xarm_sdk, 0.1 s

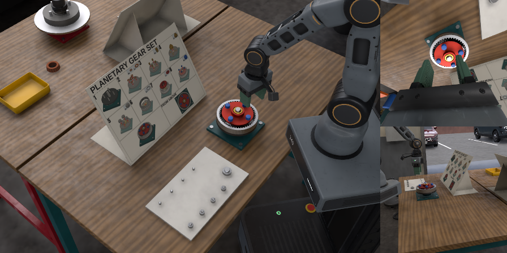R 287 -172 185, -1 0 -100, 89 45 0, 50. Base. Camera 653 771 1189, -11 -64 -76, -99 17 0
arm.set_servo_cartesian([286.9, -171.8, 184.7, -179.8, -0.3, 116.6])
arm.set_gripper_position(451)
base.move(0.0, 0.0, 0.0)

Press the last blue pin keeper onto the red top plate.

finish()
